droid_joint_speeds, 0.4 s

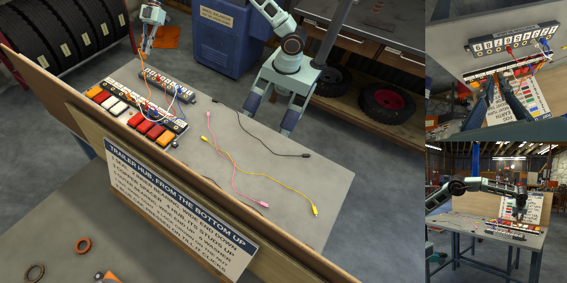R joints 77 48 26 56 24 68 -73, 488 -527 157, 67 16 -72, -12 99 11, 12. Torso joints 250. Base. Camera 1154 274 836, -50 -31 -81, -56 83 3

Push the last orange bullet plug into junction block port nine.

[0.14, 0.39, 0.16, -0.06, 0.08, -0.15, -0.68, 1.00, 0.001, 0.000, 0.000, 0.000]
